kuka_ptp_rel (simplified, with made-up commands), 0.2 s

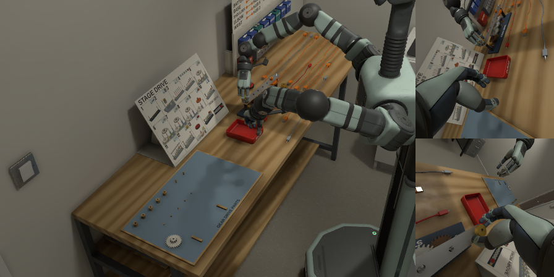R joints 124 38 15 76 -4 -57 -101, 538 -292 101, -1 0 -100, 12 99 0, 30, tips 12 18 104, 20 60 105, 5 60 105, -9 34 55. L joints 122 19 54 102 25 -10 -62, 494 -22 137, 0 0 -100, -46 89 0, 36, tips 13 -15 104, 20 -63 105, 6 -64 105, -9 -34 56. Torso joints 745. Base. Camera 450 1387 1203, 12 -78 -62, -99 -11 -7

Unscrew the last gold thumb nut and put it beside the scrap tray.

R: PTP_REL {A1 6.49, A2 5.67, A3 1.40, A4 12.05, A5 8.75, A6 19.35, A7 12.32}
R: GRIP(29.7)
L: PTP_REL {A1 0.08, A2 0.00, A3 0.04, A4 -0.09, A5 0.05, A6 -0.17, A7 0.02}
L: GRIP(36.2)
SET_torso({t1 -1.0})
